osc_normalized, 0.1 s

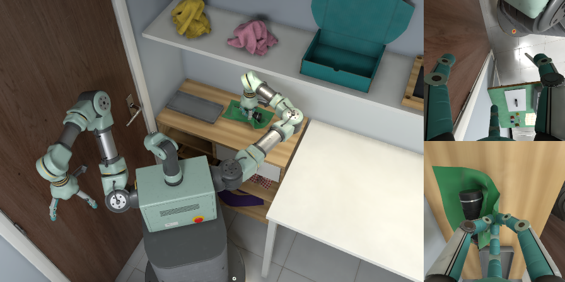R 490 -415 77, 0 0 -100, -38 93 1, 2, tips 0 -7 148, 8 6 148, -8 6 148. L 15 369 345, 3 6 -100, -37 -93 -7, 142, tips 0 82 147, 71 -41 147, -71 -41 147. Base. Camera -791 -39 1579, 61 -9 -79, -20 -98 -5

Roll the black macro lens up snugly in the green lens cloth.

[0.024, -0.081, -0.006, 0.001, 0.001, 0.122, 0.94, 0.000, 0.000, 0.000, 0.000, 0.000, 0.000, 0.000, 0.000, 0.000, 0.000, 0.000, 0.000, 0.000, 0.000, 0.000, -1.00, 0.000, 0.000, 0.000, 0.000, 0.000, 0.000, 0.000, 0.000, 0.000, 0.000, 0.000, 0.000]
